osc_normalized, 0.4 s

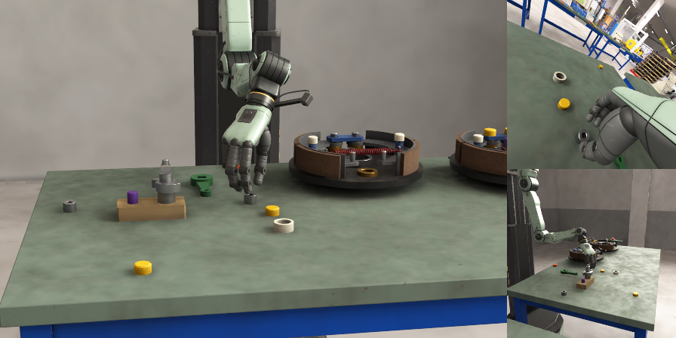R 608 86 870, 0 0 -100, 88 -47 0, 41, tips 19 26 148, 31 86 150, 8 87 150, -13 48 80. Base. Camera 2291 193 1349, -96 -6 -26, -6 100 0

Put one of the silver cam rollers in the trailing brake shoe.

[-0.001, -0.011, -0.086, -0.012, 0.007, -0.013, 0.28, 0.000, 0.000, 0.000, 0.000, 0.000, 0.000, 0.000, 0.000, 0.000, 0.000, 0.000, 0.000, 0.000, 0.000, 0.000]
